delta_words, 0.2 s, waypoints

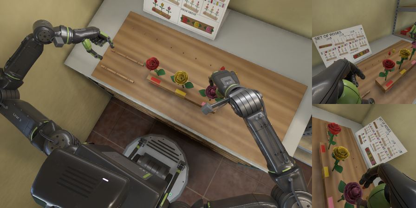R 119 786 226, -2 100 1, -26 -2 96, 29, tips 15 25 124, 24 69 125, 7 69 125, -10 41 66, -21 39 59. L -305 749 389, 40 85 -35, -73 7 -68, 31, tips 15 -15 125, 15 -79 126, 6 -44 74, -10 -40 66, -22 -39 59. Base. Camera 1017, -13 97 22, 99 14 0

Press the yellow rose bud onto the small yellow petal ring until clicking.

R right 8 up 15 away 8 tipaway 0 open 1t500499500i500501500m500500500r500499500l500500500 L right 0t500500500i500500500m500500500r500500500l500500500 B500500500
